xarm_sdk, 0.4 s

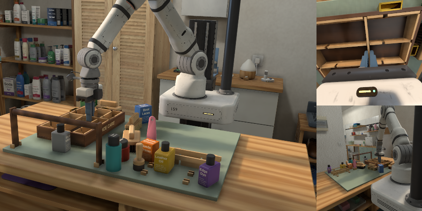R 501 -280 53, 0 0 -100, -100 3 0, 4. Base. Camera 1525 320 440, -92 -30 -27, -32 95 5
arm.set_servo_cartesian([500.8, -280.3, 52.6, -180.0, 0.1, -91.7])
arm.set_gripper_position(32)
base.move(0.0, 0.0, 0.0)

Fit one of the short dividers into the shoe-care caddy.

arm.set_servo_cartesian([500.9, -280.0, 48.1, -179.9, 0.1, -91.7])
arm.set_gripper_position(1)
